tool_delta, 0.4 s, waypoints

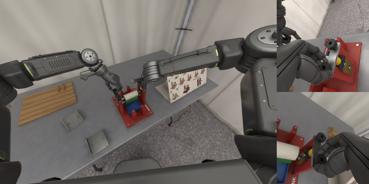R 34 404 381, 0 100 -2, -7 2 100, 18, tips 12 24 104, 20 54 105, 5 56 105, -8 34 49, -18 34 44. L -134 404 350, -2 100 0, -97 -2 24, 17, tips 16 -25 104, 20 -54 104, 4 -56 104, -8 -35 48, -18 -34 43. Base. Camera 1333, 0 77 64, 100 0 0

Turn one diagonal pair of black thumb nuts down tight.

R500501499499500544503t500499500i501503500m500501500r500500500l501500501 L499498499502499545503t500502500i500498500m500499500r500500501l501500500 B500500500
